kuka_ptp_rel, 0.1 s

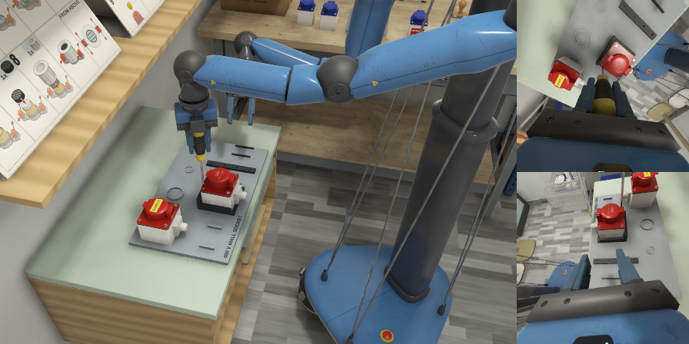R joints 46 -2 107 52 -108 93, 412 -315 163, 43 64 -64, 83 -55 0, 47. L joints -39 57 38 0 -95 112, 581 -190 230, 1 0 -100, -95 30 -1, 30. Torso joints 845. Base. Camera 868 694 1025, -33 -64 -69, -89 46 -1

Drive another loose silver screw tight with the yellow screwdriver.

L: PTP_REL {A1 0.07, A2 -0.21, A3 0.42, A4 0.00, A5 -0.12, A6 -12.36}
L: GRIP(0.0)
